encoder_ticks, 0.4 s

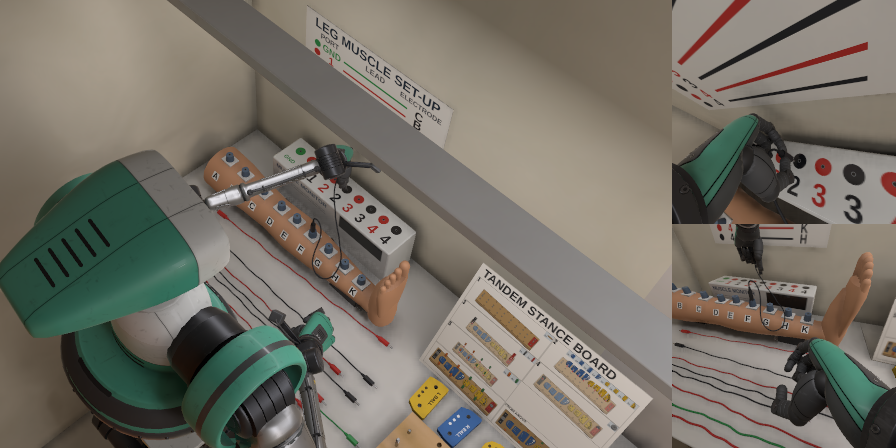R joints -8 44 -45 127 1 -42 78, 295 -19 924, 0 58 -82, 100 0 0, 11, tips 17 28 106, 17 66 108, 7 44 74, -10 40 66, -21 39 60. L joints 41 11 -32 70 -5 -80 66, 629 175 989, 9 -5 -100, -78 -63 -4, 1, tips 17 -34 107, 19 -56 109, 7 -46 62, -10 -43 55, -22 -42 50. Torso joints 417. Base. Camera -256 -584 2420, 44 38 -81, 71 -70 6
1954,2545,1532,3492,2060,1574,2931,11,17,28,106,17,66,108,7,44,74,-10,40,66,-21,39,60,2517,2169,1683,2842,1992,1143,2798,1,17,-34,107,19,-56,109,7,-46,62,-10,-43,55,-22,-42,50,417,0,0,2048

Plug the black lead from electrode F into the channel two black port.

1954,2546,1533,3492,2061,1574,2931,12,17,28,106,17,66,108,7,44,73,-10,40,66,-21,39,59,2519,2159,1672,2820,1976,1160,2812,0,18,-47,100,21,-43,101,7,-45,63,-11,-43,55,-22,-42,51,417,0,0,2048
